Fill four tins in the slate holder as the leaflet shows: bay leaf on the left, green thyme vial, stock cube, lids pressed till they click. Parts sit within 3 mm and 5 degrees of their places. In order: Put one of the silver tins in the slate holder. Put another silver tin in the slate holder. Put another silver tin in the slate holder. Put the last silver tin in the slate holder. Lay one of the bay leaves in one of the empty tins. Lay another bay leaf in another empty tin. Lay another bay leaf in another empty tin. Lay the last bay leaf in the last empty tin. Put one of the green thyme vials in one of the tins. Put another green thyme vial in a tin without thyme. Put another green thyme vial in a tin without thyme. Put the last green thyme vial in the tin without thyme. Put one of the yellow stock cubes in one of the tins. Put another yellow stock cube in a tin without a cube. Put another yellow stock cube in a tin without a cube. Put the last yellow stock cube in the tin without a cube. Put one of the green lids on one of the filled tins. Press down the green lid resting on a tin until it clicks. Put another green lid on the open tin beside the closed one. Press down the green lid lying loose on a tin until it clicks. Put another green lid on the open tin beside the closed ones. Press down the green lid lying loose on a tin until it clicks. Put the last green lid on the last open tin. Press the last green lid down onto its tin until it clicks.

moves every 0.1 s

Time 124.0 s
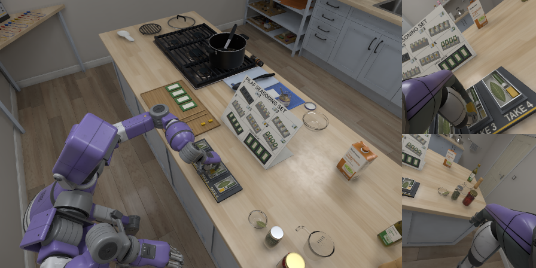C549 R470695301500600500600500501096t515488623i521606624m504606625r487607622e411687247 L513744408500600500414500449010t515470624i515435625m507456566r490458559e450705459

L503504490
hold
L500500500
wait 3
L499504499499501500500
L498507498499502500500
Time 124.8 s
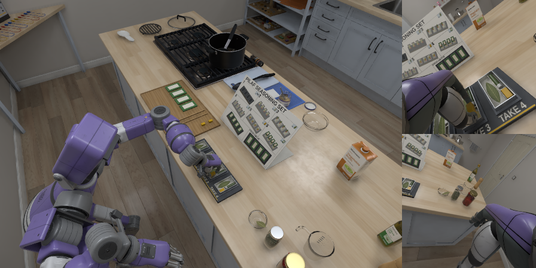C549 R470695301500600500600500501096t515488623i521606624m504606625r487607622e411687247 L513746405500600500413500450010t515470624i515435625m507456566r490458559e451706457

L498507499499502500500
L499506500t500497499i501504499
L500504500t500499500i500501500
L500503500t500501500i500499500
Lt500501500i500498500
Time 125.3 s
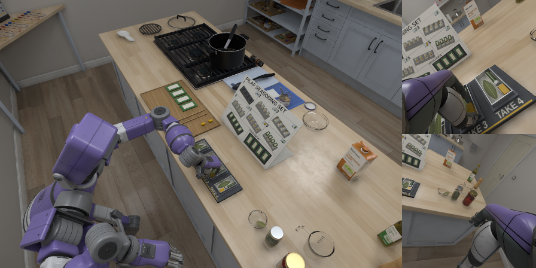C549 R470695301500600500600500501096t515488623i521606624m504606625r487607622e411687247 L513749405500600499412500452012t515471624i515434625m507456566r490458559e451707458

Lt500502500i500498500
Lt500502500i500498500
Lt500503500i500498500m500500502r500500502
L500499501t500503500i500498500m500502504r500501504
L499492507t500503500i500498500m500501505r500501505
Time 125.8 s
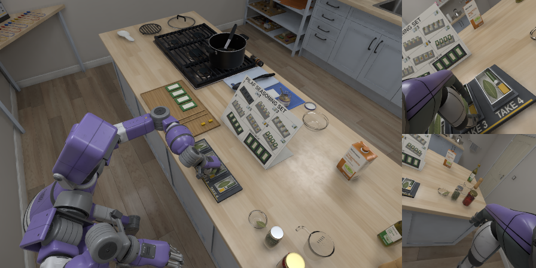C549 R470695301500600500600500501096t515488623i521606624m504606625r487607622e411687247 L513749405500600499412500452016t515475624i515431625m507456569r490459561e451707458

L498485516i500498500m500500505r500501504
L496486533m500500502
L495492548500499500500m499500502e475495532
L494498556r500500501e469497536
L494499557e467499534
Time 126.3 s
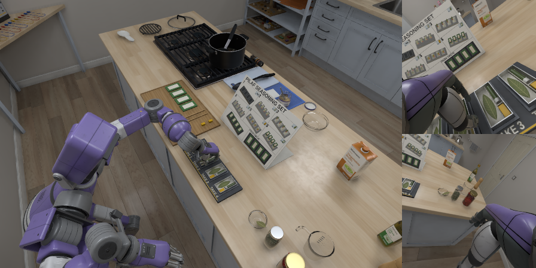C549 R470695301500600500600500501096t515488623i521606624m504606625r487607622e410687247 L511743424500600499413500451019t515477624i515429625m506457573r490460566e441705471

L493500558e464501532
L494499556500499500500e467500526
L494500556e467500523
L493501557e468501520
L494499558e467499518
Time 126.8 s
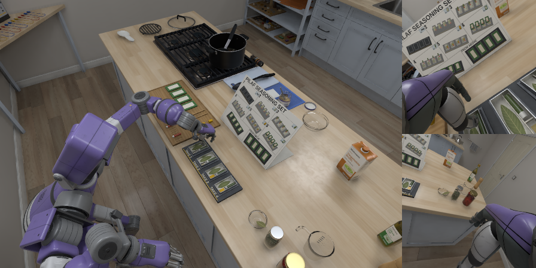C549 R470695301500600500600500501096t515488623i521606624m504606625r487607622e410687247 L507743454500600499413499450019t515477624i515429625m506457574r490460566e423705485

L493501557501499500500
L493500557
L494501556
L494502556
L494504550
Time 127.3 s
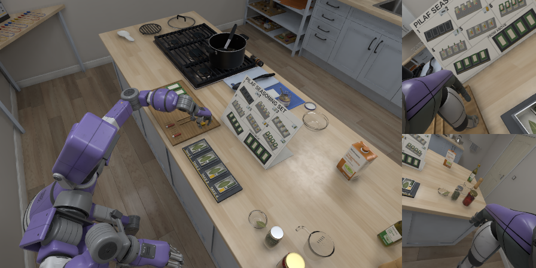C549 R470695301500600500600500501096t515488623i521606624m504606625r487607622e410687247 L503744484500600500414500450019t515477624i515429625m506457574r490460566e409705490

L496509536
L498512520
L499510508
L500504502501499500500
L500500500
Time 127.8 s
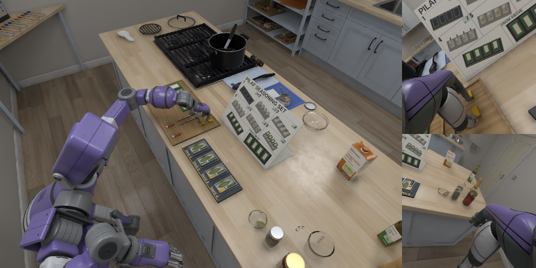C549 R470695301500600500600500501096t515488623i521606624m504606625r487607622e410687247 L502748495500600500414500449019t515477624i515429625m506457574r490460566e406706491

L500499499500500500500
hold
hold
L501506500
L501512500
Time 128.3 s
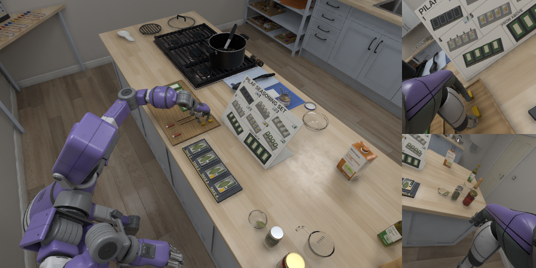C549 R470695301500600500600500501096t515488623i521606624m504606625r487607622e410687247 L502748494500600500414500449019t515477624i515429625m506457574r490460566e406706491

L501513500
L500510500t500499501i499503500
L500506500t500496501i499505500
L500504500i500505500
Lt500494500i500506500
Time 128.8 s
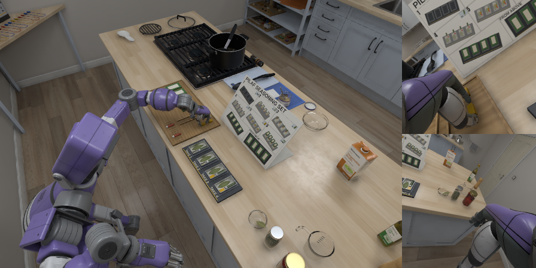C549 R470695301500600500600500501096t515488623i521606624m504606625r487607622e410687247 L502753494500600500414500449014t515474625i515433626m506457574r490460566e406707491

Lt501495499i501504499
Lt501493498i501507498m500500498r500500497
Lm501500497
L500498500r500500497
L500489498m500500497r500500497
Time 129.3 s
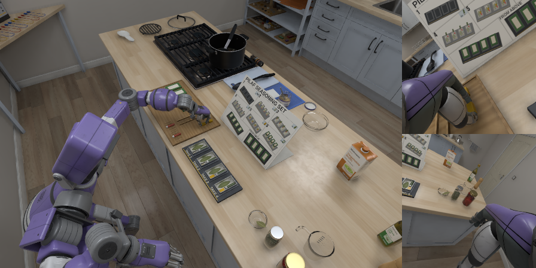C549 R470695301500600500600500501096t515488623i521606624m504606625r487607622e410687247 L502753494500600500414500449010t515471624i515435625m506457571r490460563e406707491

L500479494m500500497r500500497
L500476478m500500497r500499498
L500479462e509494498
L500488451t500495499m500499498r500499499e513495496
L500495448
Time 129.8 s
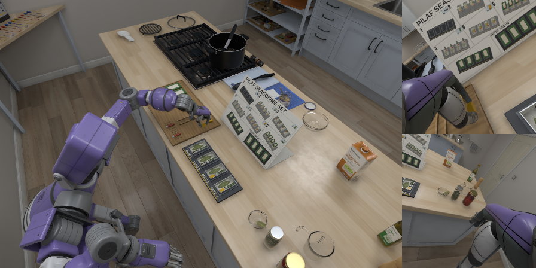C549 R470695301500600500600500501096t515488623i521606624m504606625r487607622e411687247 L502743480500600500414500449010t515471624i515435625m507456567r490459560e409705490

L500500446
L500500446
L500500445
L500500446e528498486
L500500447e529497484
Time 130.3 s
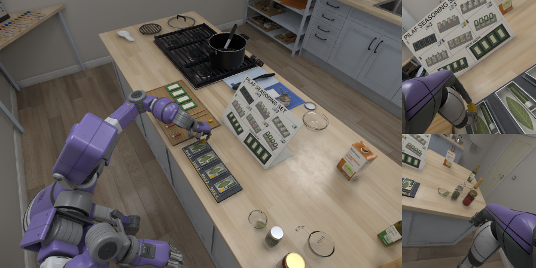C549 R470695301500600500600500501096t515488623i521606624m504606625r487607622e411687247 L502743451500600500414500449008t515469624i516437625m507456566r490459559e421705485

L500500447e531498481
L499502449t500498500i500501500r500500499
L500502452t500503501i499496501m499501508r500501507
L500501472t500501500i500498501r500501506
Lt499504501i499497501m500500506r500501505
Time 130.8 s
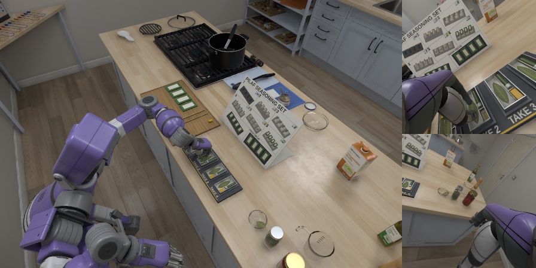C549 R470695301500600500600500501096t515488623i521606624m504606625r487607622e411687247 L503744428500600500414500449005t515467624i516438625m506457572r490460564e436705475

Lt500502501i500500501
L499500504500500500500t500507500i499495500
L498500512t500508500i500493500
L496500524
L493500537i500496500
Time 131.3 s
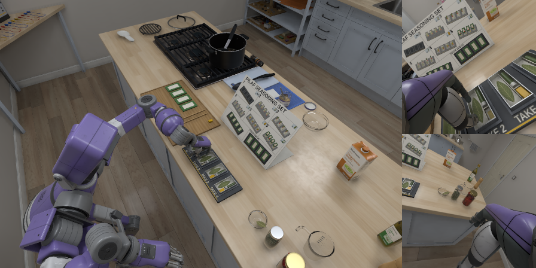C549 R470695301500600500600500501096t515488623i521606624m504606625r487607622e411687247 L501744433500600500414500449017t515476624i515431625m506457574r490460566e432706478

L491500544
L491502546
L493504541
L495507529
L497507516
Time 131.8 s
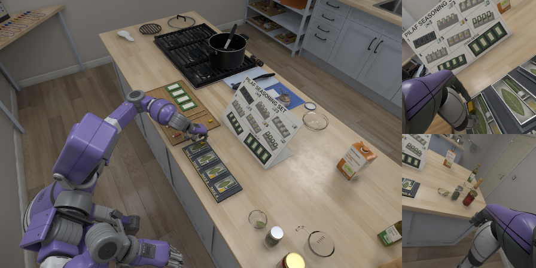C549 R470695301500600500600500501096t515488623i521606624m504606625r487607622e411687247 L497745454500600500414500449019t515477624i515429625m506457574r490460566e417707487

L499505506
hold
L500500500
hold
L500501500
L500505499499501500500
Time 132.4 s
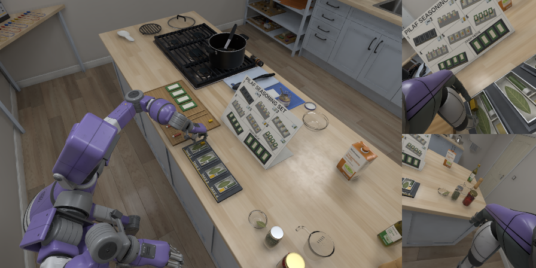C549 R470695301500600500600500501096t515488623i521606624m504606625r487607622e411687247 L497747455500600500414500449019t515477624i515429625m506457574r490460566e415707488

L499508499
L499508500
L500505500
L499502499
L497502498
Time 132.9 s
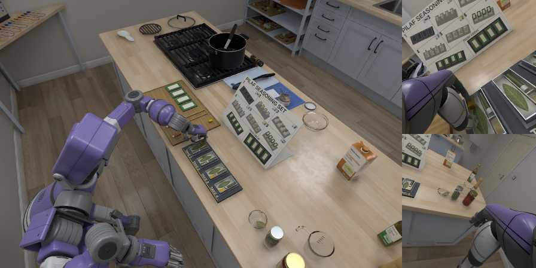C549 R470695301500600500600500501096t515488623i521606624m504606625r487607622e411687247 L497749455500600499413500450019t515477624i515429625m506457574r490460566e415708488

L495501497
L494501496
L494501496i499502500
L494501496
L494501497
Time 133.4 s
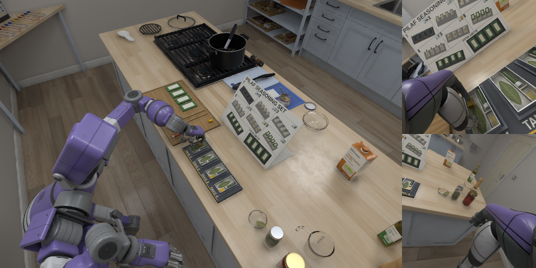C549 R470695301500600500600500501096t515488623i521606624m504606625r487607622e411687247 L494749453501600500413500450020t515477624i514427626m506457574r490460566e414708489

L495502497i500503500
L497501498
L500500500i501504500
L502498501e501495500
L505496503
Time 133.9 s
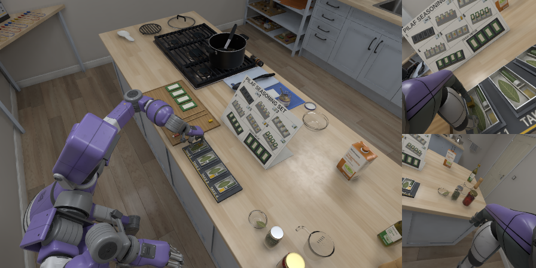C549 R470695301500600500600500501096t515488623i521606624m504606625r487607622e411687247 L493749452500600499413500450019t515477624i515430626m507457574r490460566e413707489

L510495506
L512497506i500499500
L508499504i500498500
hold
hold
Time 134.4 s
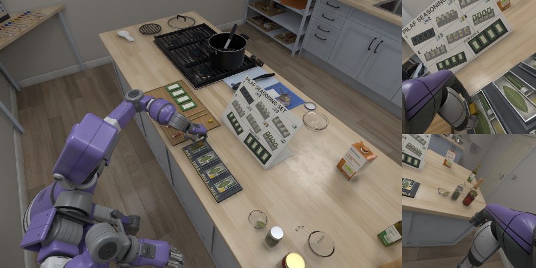C549 R470695301500600500600500501096t515488623i521606624m504606625r487607622e411687247 L497747454500600499414499450019t515477624i515429626m507457574r490460566e415706488

L501503500501503499500t500499500i500502500
L502506501501505500500t500497499i500503499
L501508501t500494499i500507499m500500498r500499498
L500507501500501500500t500499500i500501500m499500500r500500501
L499506500t500497500i500504500m500500499r500500499
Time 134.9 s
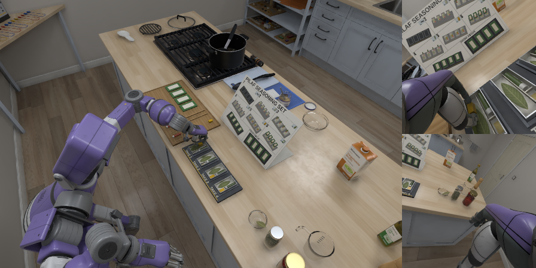C549 R470695301500600500600500501096t515488623i521606624m504606625r487607622e411687247 L498750455500600500411500454014t515474624i515433625m506457573r490460565e414707488

L498505500t500497499i500504499m500500497r500500497
L498505500t500501500i499499500m500500501r500500501
L498505500t500500501i500502500
Lt500499501i500504500
L499504500t500497500
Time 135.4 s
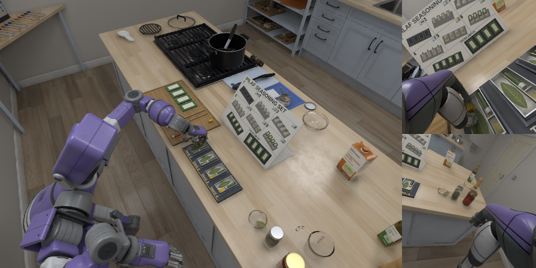C549 R470695301500600500600500501096t515488623i521606624m504606625r487607622e411687247 L497751455501600501411501454012t515472624i515433625m506457574r490460566e414707489

Lt500499500i500502500
Lt501495499i501506499m500500498r500500498
Lm500500497r500500497
Lt500496499i501506499m500500497r500500497
Li501506499m500500497r500500497
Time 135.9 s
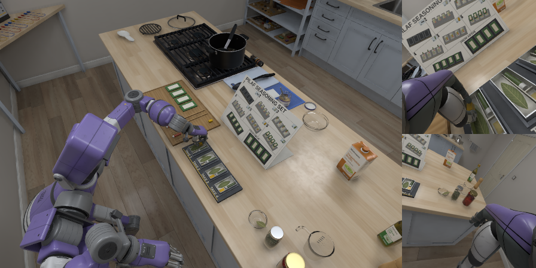C549 R470695301500600500600500501096t515488623i521606624m504606625r487607622e411687247 L498751455501600501411501454006t516467623i515434625m506457571r490460563e414707489

Lm500500497r500500497
L498502500t500499500m500500497
L498500500i500506499r500499498
L499498499t500501500i500504499m500500501r500499500
L499497499500501501500t500505501i500500499m500501503r500500504
